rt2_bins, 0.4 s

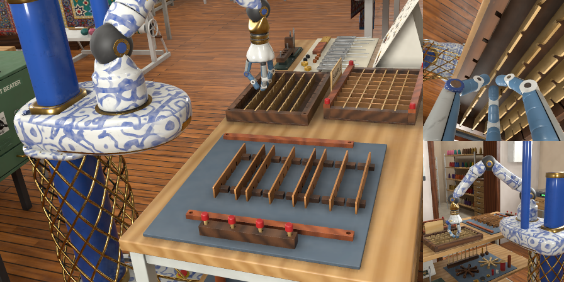R 321 416 52, -4 0 -100, 100 1 -4, 12, tips 0 -16 146, 11 7 145, -11 7 146. Base. Camera 871 -1140 671, -39 81 -44, 92 38 -12

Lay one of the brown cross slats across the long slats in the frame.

0 131 120 143 128 128 128 227 128 127 128 129 128 128 128 128 128 128 128 128
